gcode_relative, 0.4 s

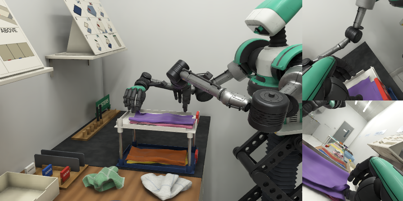R 601 -32 203, 17 60 -78, 21 75 62, 16, tips 15 31 124, 21 62 125, 4 62 125, -13 62 122, -28 63 109. L 404 35 238, -8 -26 -96, 24 93 -27, 43, tips 15 -18 124, 21 -76 125, 4 -76 125, -13 -77 122, -28 -79 109. Base. Camera 604 1191 556, -5 -97 -25, -100 5 0

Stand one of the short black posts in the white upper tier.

T1 G91 G1 X-1.2 Y-3.6 Z-0.5 A-0.6 B0.4 C0.0 S17.8
T1 M100 (thumb) -0.2 1.1 0.6
T1 M100 (index) 0.1 -1.3 0.0
T1 M100 (middle) 0.0 1.8 -0.4
T1 M100 (ring) 0.0 0.9 0.0
T1 M100 (little) 0.5 1.2 0.0
T2 G91 G1 X1.6 Y3.3 Z2.7 A0.0 B0.0 C0.0 S43.7
